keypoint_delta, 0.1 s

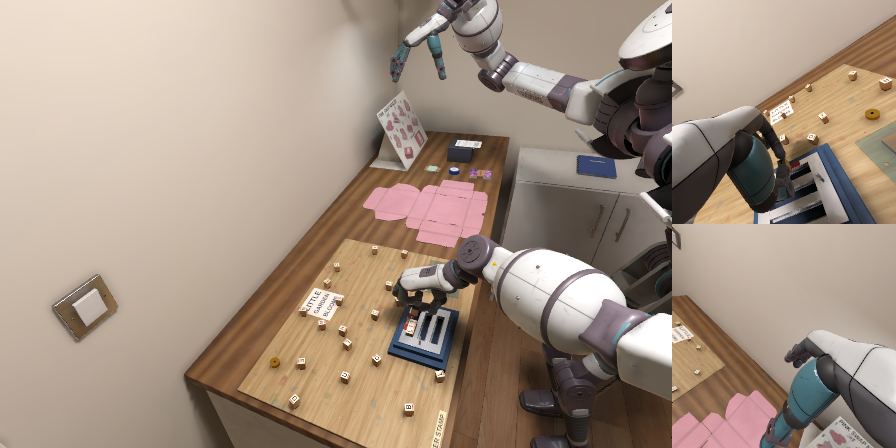R 239 269 1203, 0 100 0, -98 0 18, 119, tips 21 -14 152, 30 130 154, 6 130 155. L 142 707 641, -10 99 3, 93 10 -35, 4, tips 24 -40 133, 27 -72 136, 9 -55 79. Base. Camera 1644, -5 56 83, 100 8 0

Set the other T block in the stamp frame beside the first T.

R501500500 L500500499498499503506500500t501492497i502506496m500500500 B500500500
